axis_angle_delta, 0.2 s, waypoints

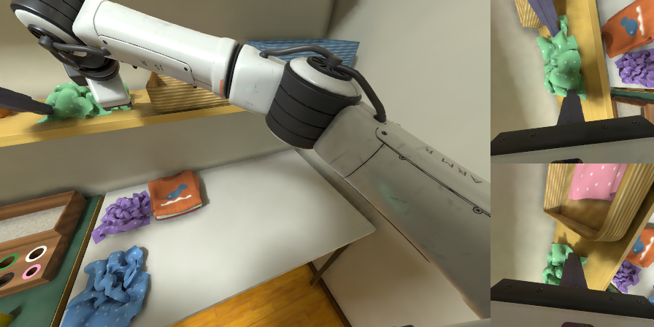R 640 206 1233, 76 28 -59, -55 -21 -81, 0. L 604 359 1233, 81 3 -58, -58 -2 -81, 0. Base. Head -12 40. Camera 153 -18 1377, 75 -16 -64, -21 -98 0

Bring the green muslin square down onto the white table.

right position: 0.1 0.0 -0.2
left position: 0.0 0.0 -0.2
base: 0.0 0.0 0.0
